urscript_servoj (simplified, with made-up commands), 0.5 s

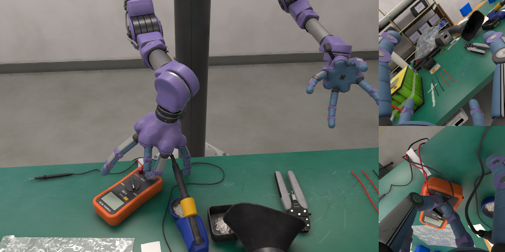R joints 35 -4 64 20 -122 37, 685 -308 62, 2 -32 -95, 100 6 0, 1, tips 0 -10 177, 116 0 177, 0 11 177, -116 0 177. L joints -14 31 98 132 -27 7, 626 316 156, 89 -46 -7, -45 -88 13, 195, tips 0 110 179, 110 0 179, 0 -110 179, -110 0 179. Camera 1329 -363 723, -76 20 -62, 25 97 0
right: servoj([0.6161, -0.0638, 1.1172, 0.3421, -2.1215, 0.6439])
right: rq_move(253)
right: set_thumb([0.000, -0.010, 0.177])
right: set_index([0.116, 0.000, 0.177])
right: set_middle([0.000, 0.011, 0.177])
right: set_ring([-0.116, 0.000, 0.177])
left: servoj([-0.2363, 0.5419, 1.7126, 2.3064, -0.4696, 0.1231])
left: rq_move(0)
left: set_thumb([0.000, 0.110, 0.179])
left: set_index([0.110, 0.000, 0.179])
left: set_middle([0.000, -0.110, 0.179])
left: set_ring([-0.110, 0.000, 0.179])

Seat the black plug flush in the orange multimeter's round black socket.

right: servoj([0.6152, -0.0617, 1.1170, 0.3428, -2.1193, 0.6422])
right: rq_move(255)
right: set_thumb([0.000, -0.002, 0.173])
right: set_index([0.114, 0.000, 0.178])
right: set_middle([0.000, -0.001, 0.171])
right: set_ring([-0.114, 0.000, 0.178])
